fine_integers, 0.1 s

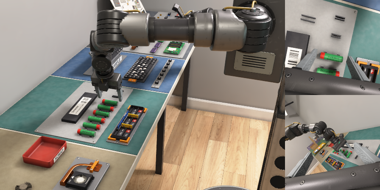R 440 -122 256, 52 85 -7, 77 -51 -39, 110. L 578 95 36, 2 -34 -94, -100 -6 0, 79. Camera 25 1271 745, 29 -83 -48, -94 -34 2
44046,-12202,25578,-17276,-5525,-12823,11000,57821,9515,3614,20911,-19791,3703,7939

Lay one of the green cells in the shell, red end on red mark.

44037,-12204,25593,-17275,-5527,-12824,11000,57790,9550,2997,20938,-19827,3706,7939
